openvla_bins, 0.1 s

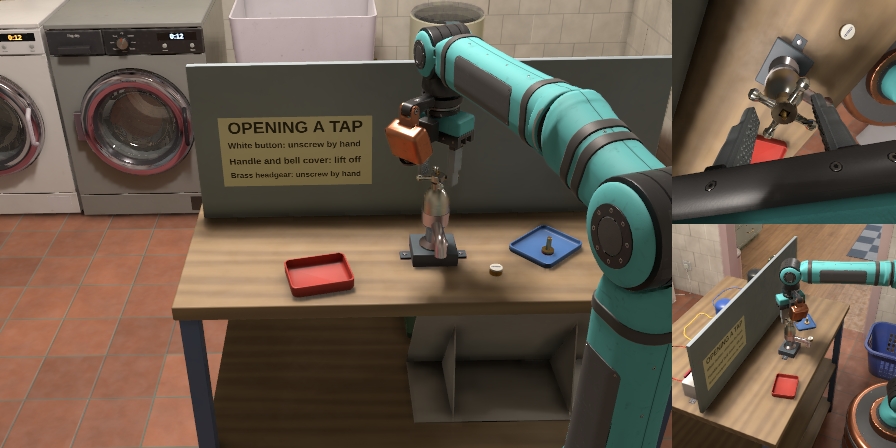R 182 -91 1338, 2 86 52, 71 35 -61, 54. Camera 1646, -2 -86 -52

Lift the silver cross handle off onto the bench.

128 128 128 129 128 129 49
